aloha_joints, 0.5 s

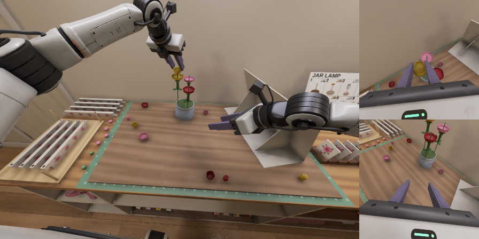R joints 99 55 -102 122 -111 42 32, 510 -90 176, 50 50 -71, 70 -71 0, 63. L joints 101 23 -83 65 -103 69 28, 720 108 310, 62 -19 -77, -29 -96 0, 38. Torso joints 307. Base. Camera 151 12 520, 71 11 -69, 15 -99 0
[1.768, 0.393, -1.449, 1.131, -1.800, 1.199, 0.483, 0.29, 1.721, 0.957, -1.785, 2.124, -1.933, 0.740, 0.567, 0.49, 0.307, 0.000, 0.000, 0.000]

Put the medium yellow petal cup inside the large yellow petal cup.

[1.750, 0.402, -1.455, 1.149, -1.811, 1.182, 0.494, 0.24, 1.721, 0.957, -1.785, 2.124, -1.932, 0.740, 0.566, 0.49, 0.307, 0.000, 0.000, 0.000]
